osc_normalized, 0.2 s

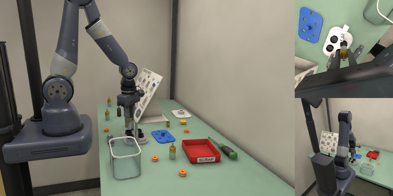R 341 26 932, 0 0 -100, -70 -71 0, 24. Base. Camera 212 -859 1276, 23 94 -27, 97 -23 0

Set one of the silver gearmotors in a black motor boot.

[0.010, -0.009, -0.135, 0.000, 0.000, 0.000, 1.00, 0.000, 0.000, 0.000]
